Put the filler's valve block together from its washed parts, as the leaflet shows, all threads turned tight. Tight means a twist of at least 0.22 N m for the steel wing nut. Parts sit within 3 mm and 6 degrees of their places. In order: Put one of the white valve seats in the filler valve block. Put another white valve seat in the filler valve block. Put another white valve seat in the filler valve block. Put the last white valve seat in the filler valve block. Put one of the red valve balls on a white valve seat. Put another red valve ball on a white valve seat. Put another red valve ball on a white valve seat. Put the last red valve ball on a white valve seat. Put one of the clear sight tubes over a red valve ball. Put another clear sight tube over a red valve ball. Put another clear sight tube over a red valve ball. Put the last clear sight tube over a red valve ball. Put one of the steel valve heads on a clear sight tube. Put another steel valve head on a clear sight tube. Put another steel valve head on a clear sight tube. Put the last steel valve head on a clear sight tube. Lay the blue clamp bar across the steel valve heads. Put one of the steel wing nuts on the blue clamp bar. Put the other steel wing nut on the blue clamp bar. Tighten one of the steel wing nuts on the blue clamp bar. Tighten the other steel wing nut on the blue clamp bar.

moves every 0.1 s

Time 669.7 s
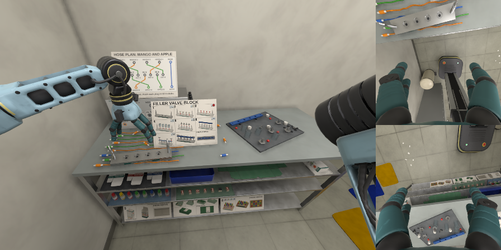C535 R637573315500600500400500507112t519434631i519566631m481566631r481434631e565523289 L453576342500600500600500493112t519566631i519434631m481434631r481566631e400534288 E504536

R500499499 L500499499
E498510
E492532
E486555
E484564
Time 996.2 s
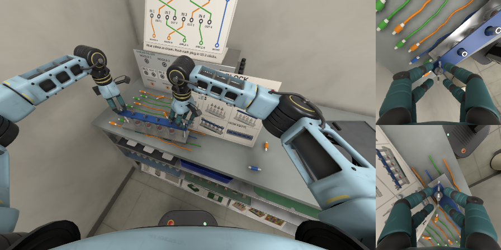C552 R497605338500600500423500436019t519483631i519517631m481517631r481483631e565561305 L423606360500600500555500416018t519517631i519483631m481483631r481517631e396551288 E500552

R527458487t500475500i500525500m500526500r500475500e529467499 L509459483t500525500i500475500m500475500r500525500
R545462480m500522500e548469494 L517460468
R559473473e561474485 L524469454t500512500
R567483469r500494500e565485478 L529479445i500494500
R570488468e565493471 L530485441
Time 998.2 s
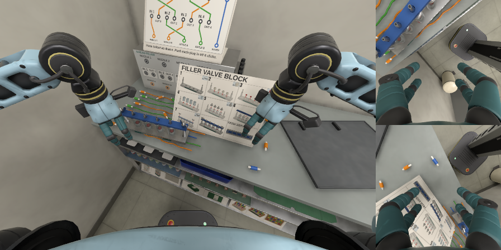C552 R557584312500600500422500437069t519457631i519543631m481543631r481457631e620549273 L447584312500600500554500416070t519543631i519457631m481457631r481543631e384544272 E500552

hold
hold
hold
hold
hold
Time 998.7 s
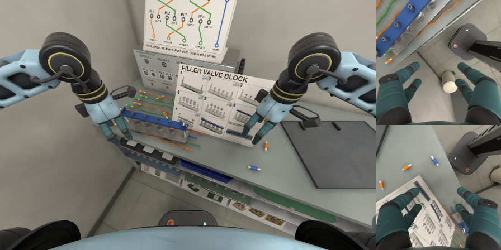C552 R557584312500600500422500437069t519457631i519543631m481543631r481457631e620549273 L447584312500600500554500416070t519543631i519457631m481457631r481543631e384544272 E500552

done
